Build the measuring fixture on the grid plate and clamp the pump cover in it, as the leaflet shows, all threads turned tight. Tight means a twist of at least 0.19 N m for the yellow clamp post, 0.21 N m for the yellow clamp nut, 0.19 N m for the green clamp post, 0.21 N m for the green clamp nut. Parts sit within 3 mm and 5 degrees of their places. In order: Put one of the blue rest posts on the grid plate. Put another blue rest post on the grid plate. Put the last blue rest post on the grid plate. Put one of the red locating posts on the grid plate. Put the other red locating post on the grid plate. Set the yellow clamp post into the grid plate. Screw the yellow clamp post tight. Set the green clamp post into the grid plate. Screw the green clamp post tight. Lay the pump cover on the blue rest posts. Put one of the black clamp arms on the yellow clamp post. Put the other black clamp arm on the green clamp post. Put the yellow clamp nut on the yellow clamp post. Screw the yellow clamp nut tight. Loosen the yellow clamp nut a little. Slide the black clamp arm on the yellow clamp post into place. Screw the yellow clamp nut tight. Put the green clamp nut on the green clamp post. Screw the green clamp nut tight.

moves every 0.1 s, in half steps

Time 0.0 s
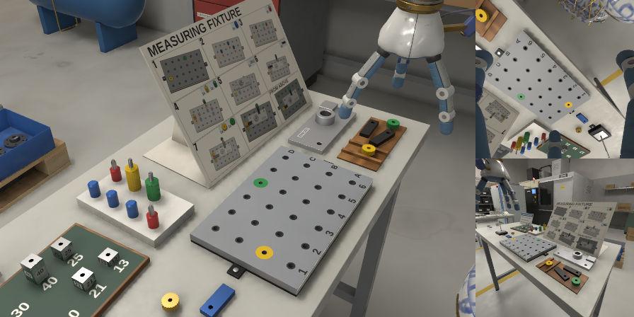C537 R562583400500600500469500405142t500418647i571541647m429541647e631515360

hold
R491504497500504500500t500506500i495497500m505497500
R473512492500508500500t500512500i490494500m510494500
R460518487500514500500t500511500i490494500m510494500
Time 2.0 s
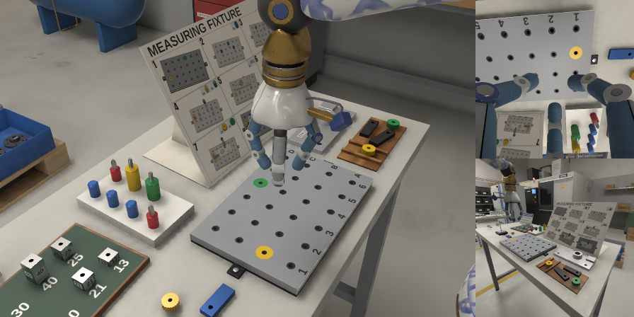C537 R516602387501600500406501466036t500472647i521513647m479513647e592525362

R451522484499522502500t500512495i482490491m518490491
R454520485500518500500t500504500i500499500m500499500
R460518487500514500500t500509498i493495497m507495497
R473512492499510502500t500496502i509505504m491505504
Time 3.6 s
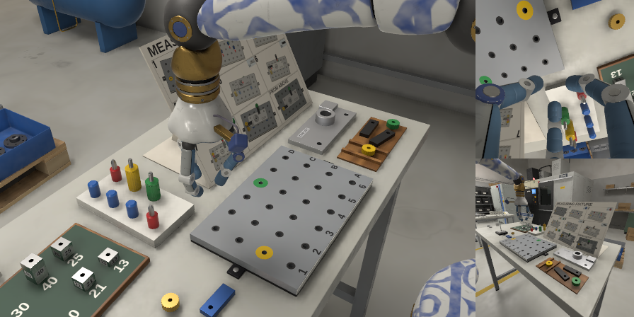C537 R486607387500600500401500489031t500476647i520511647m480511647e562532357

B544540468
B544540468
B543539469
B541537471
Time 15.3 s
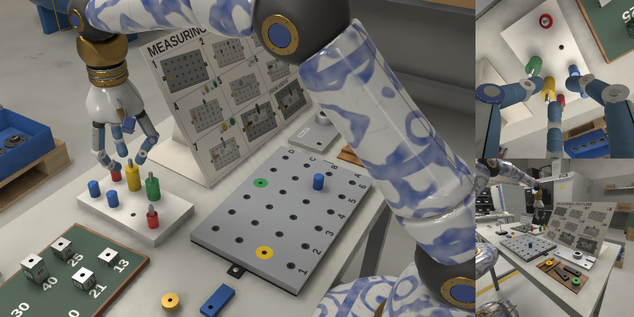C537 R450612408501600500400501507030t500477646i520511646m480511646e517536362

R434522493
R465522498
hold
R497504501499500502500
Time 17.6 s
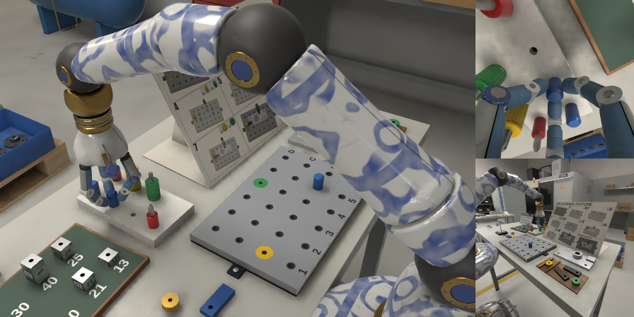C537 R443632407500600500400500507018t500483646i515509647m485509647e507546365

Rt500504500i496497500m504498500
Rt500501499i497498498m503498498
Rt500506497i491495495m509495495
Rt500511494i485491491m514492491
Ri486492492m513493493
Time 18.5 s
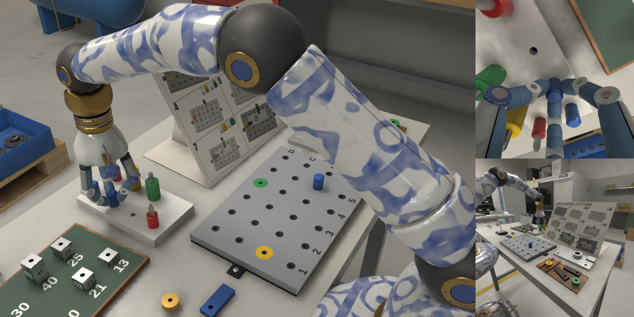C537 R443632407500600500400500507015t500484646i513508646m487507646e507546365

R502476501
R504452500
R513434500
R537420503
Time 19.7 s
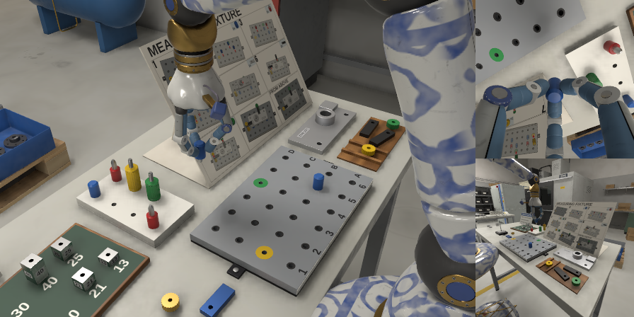C537 R488608411499600500400499507014t500484646i513507646m487507646e541521355

R624508511
R619520512
R614536510
R593558509
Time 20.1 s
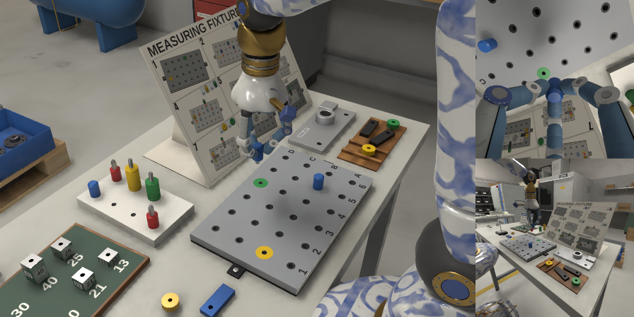C537 R510611413499600500400499507014t500484646i513507646m487507646e553517352

R568576506
R539572504
R515554501
R503528499
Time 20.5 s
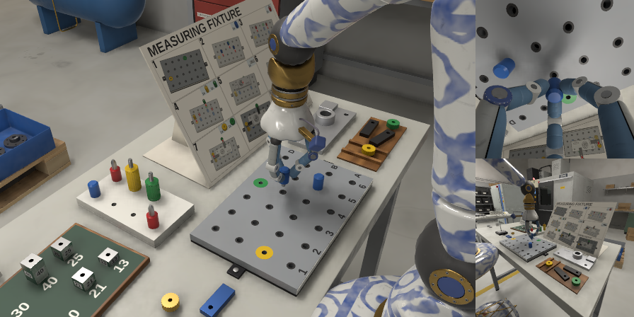C537 R522626414500600500400500507014t500484646i513507646m487507646e552518355

Rt500510496i487492493m512493494
Rt500508496i489494494m509495495
hold
R499500502
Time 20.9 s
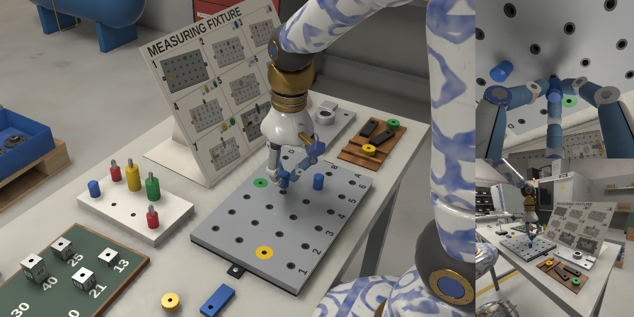C537 R522628414500600500400500507015t500484646i513508646m487507646e551518355

R499502504
R499504504
R499508504
R499508502
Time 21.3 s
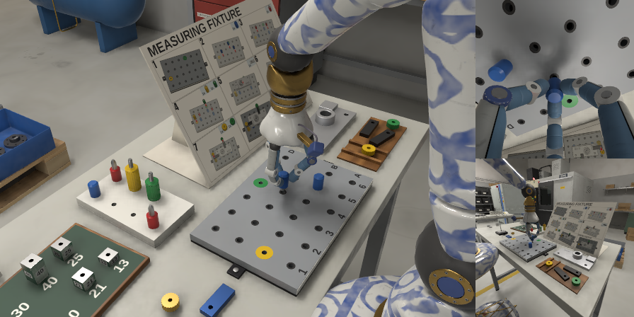C537 R522628414500600500400500507015t500484646i513508646m487507646e550518356

R500510500
R501510498
R502510501
R500510500
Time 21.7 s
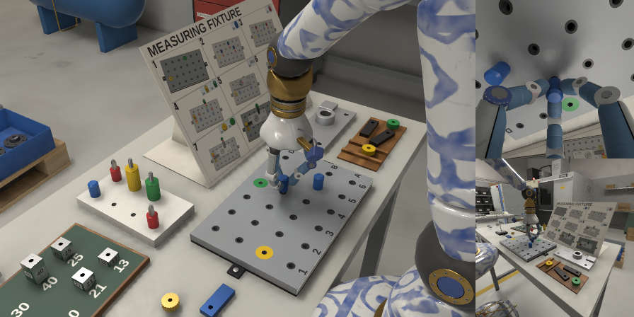C537 R522631414500600500400500507015t500484646i513508646m487507646e549519357

R500510500
R500510500i490493494
hold
hold
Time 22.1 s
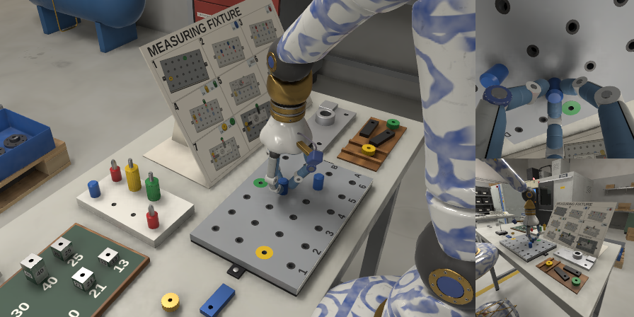C537 R522633414500600500400500507015t500484646i513507646m487507646e548519358

R500500500t500510496i487491493m512493494
hold
hold
Rt500510495
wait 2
Rt500506498i493495497m507496497
Rt500501500i499499500m501500500
Rt500499500i501500500m499500500
Rt500498500i501501500m499501500
Rt500498499i502501499m498501499
Rt500497500m498501500
Rt500495500i505503500m495503500
hold
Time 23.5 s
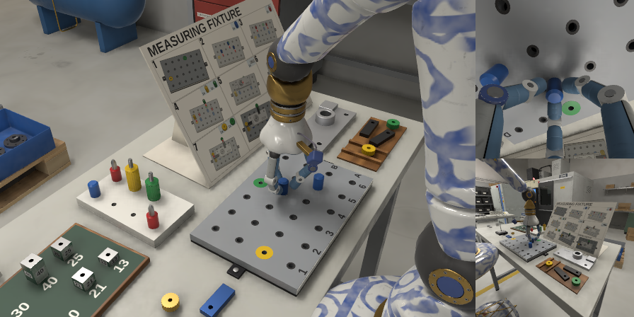C537 R522633414500600500400500507023t500480646i517509646m483509646e549519358

hold
hold
R500498500
hold
R500488500
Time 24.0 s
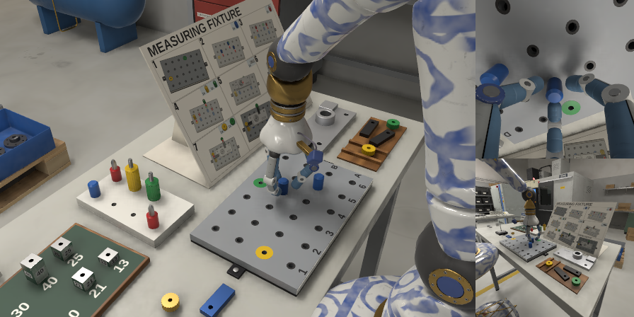C537 R522632414500600500400500507030t500477646i520511647m480511646e549519358

R500466500
R494440500
R483412500
R461402501
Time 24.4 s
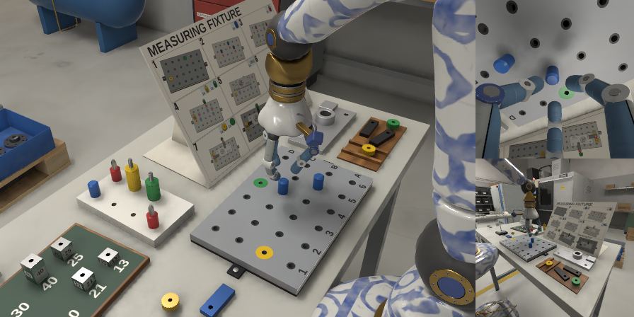C537 R521620414500600500400500507030t500477646i520511647m480511646e553517353

R434406499
R408424500
R391448500
R379472498
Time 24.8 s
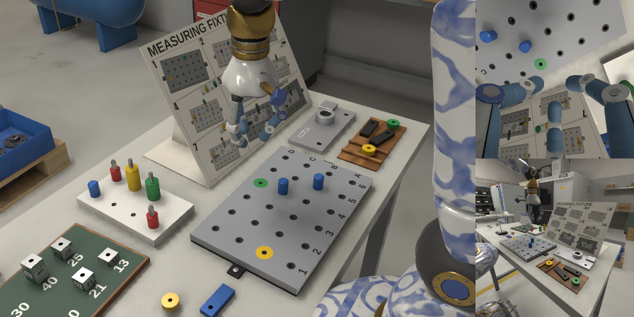C537 R507605414500600500400500507030t500477646i520511647m480511646e550518353

R375490499
R373498498
R375502499
R375504499
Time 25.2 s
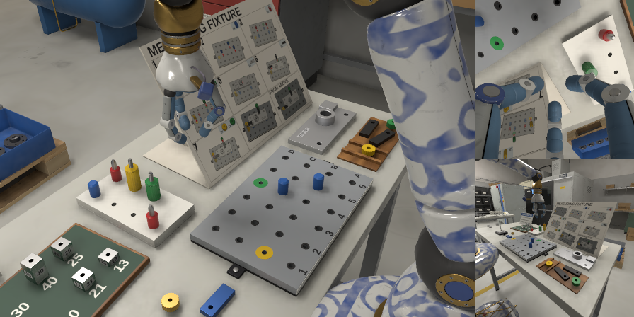C537 R481602414501600500400501507030t500477646i520511647m480511646e534525360

R373504498
R375508499
R377514499
R381524499
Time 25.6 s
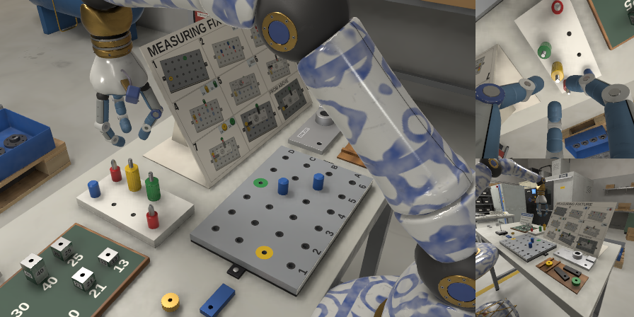C537 R451603414501600500400501507030t500477646i520511647m480511646e515539366

R390542498
R413554498
R451554499
R480542501
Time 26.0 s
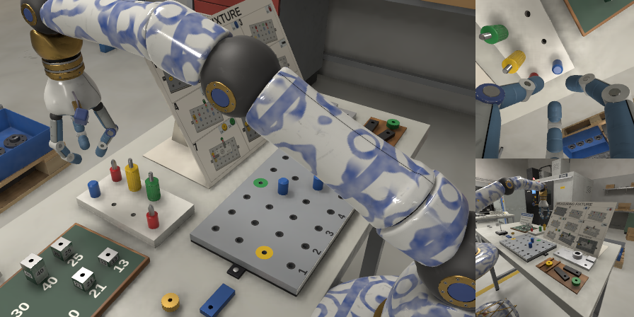C537 R433612414501600500400501507030t500477646i520511647m480511646e501558372

hold
hold
R500500500
hold
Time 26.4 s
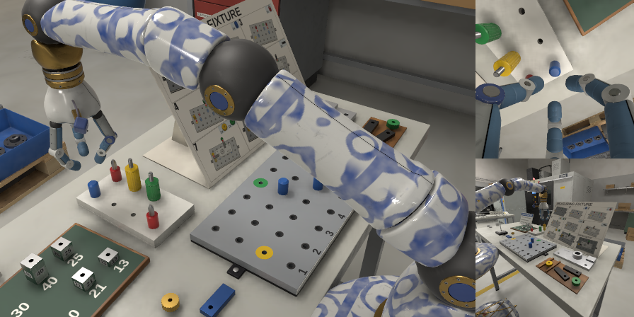C537 R433615414500600500400500507030t500477646i520511647m480511646e501558372

R500510500
R499530502
R499550502
R499564502
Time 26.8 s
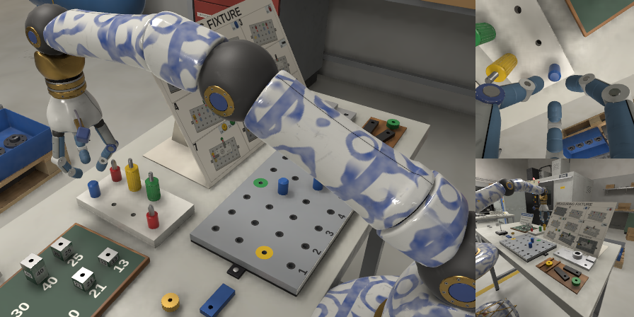C537 R432621414500600500400500507030t500477646i520511647m480511646e501559372

R502562501
R502548501
R500528500
hold
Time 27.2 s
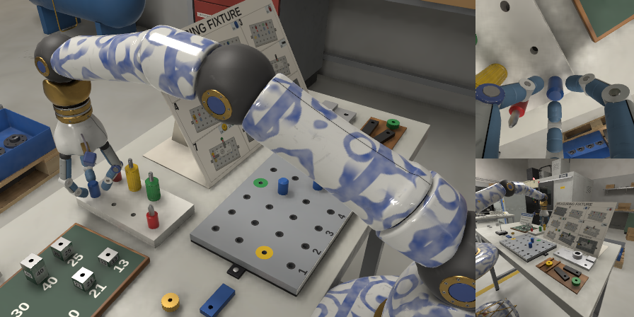C537 R432631415500600500400500507030t500477646i520511647m480511646e500560372

R500502500
hold
hold
Rt500504500i496498500m504498500
hold
